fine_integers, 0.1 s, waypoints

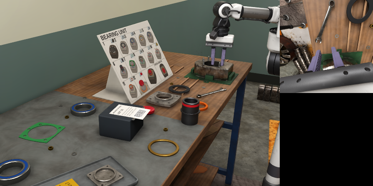R 553 -49 974, 0 0 -100, 86 50 0, 29. Base. Camera -236 1047 1360, 71 -59 -38, -64 -77 0
55322,-4881,97364,-15645,-27182,-10,2927,0,0,0

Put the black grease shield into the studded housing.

55357,-4889,97318,-15644,-27146,-30,2989,1211,3656,-24
